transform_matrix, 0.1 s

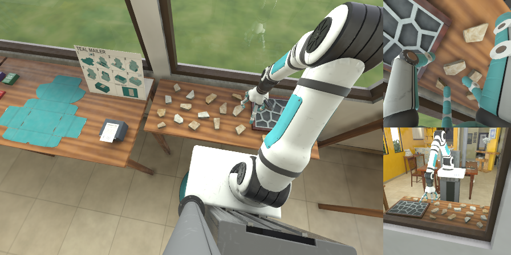R 522 -72 128, 0 0 -100, 33 95 0, 76, tips 0 -52 147, 112 -36 129, 26 35 147, -26 35 147, -112 -36 129. Base. Camera 0 197 894, 38 7 -92, 17 -98 0
matrix: -0.945 0.327 0.001 0.522 0.327 0.945 -0.004 -0.072 -0.003 -0.004 -1.000 0.128; gripper: 0.076; thumb: 0.000 -0.052 0.147; index: 0.112 -0.036 0.129; middle: 0.026 0.035 0.147; ring: -0.026 0.035 0.147; little: -0.112 -0.036 0.129
base: 0.000 0.000 0.000

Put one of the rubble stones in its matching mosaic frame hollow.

matrix: -0.927 0.376 -0.001 0.527 0.376 0.927 0.004 -0.064 0.003 0.003 -1.000 0.115; gripper: 0.066; thumb: 0.000 -0.041 0.147; index: 0.112 -0.036 0.130; middle: 0.024 0.033 0.147; ring: -0.024 0.033 0.147; little: -0.112 -0.036 0.130
